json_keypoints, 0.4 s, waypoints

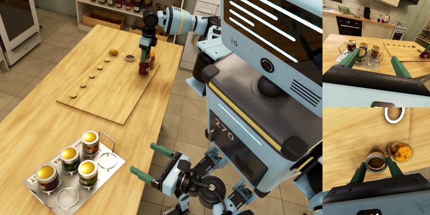R 65 -648 119, 0 1 -100, -77 -64 -1, 59. L 406 -83 200, 42 -89 -17, -91 -42 0, 92. Base. Camera 648 208 786, -48 -53 -70, -83 54 16
{"right": {"points": [65.3, -648.9, 238.9, 95.3, -622.3, 119.1, 34.7, -672.8, 118.7]}, "left": {"points": [355.7, 23.9, 220.5, 355.4, -106.7, 199.7, 456.4, -59.4, 199.9]}, "base": [0.0, 0.0, 0.000]}

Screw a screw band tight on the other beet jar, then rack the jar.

{"right": {"points": [65.2, -648.9, 228.9, 91.4, -625.5, 109.1, 38.4, -669.7, 108.8]}, "left": {"points": [355.8, 24.0, 220.6, 355.6, -106.7, 199.9, 456.5, -59.3, 200.0]}}
